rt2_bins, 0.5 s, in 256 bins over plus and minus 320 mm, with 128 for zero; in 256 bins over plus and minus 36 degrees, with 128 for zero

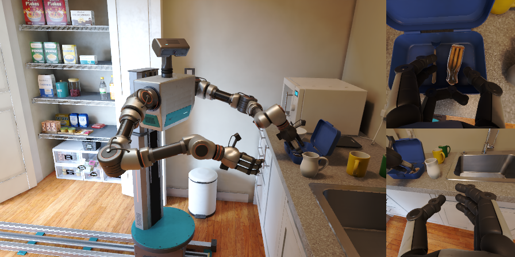R 684 -311 1027, 76 56 -31, 59 -81 -1, 19, tips 0 -19 145, 23 18 146, 0 17 146, -23 18 147. L 782 89 962, 52 32 -79, 40 -91 -11, 52, tips 0 35 145, 23 -35 147, 0 -35 147, -23 22 98. Base. Camera 946 -1264 1493, -47 82 -32, 87 50 1

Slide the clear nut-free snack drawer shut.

0 126 132 129 128 128 124 216 128 128 128 128 128 128 128 128 128 128 128 128 127 127 134 128 128 128 144 128 128 128 128 128 128 128 128 128 128 128 128 128 128 128
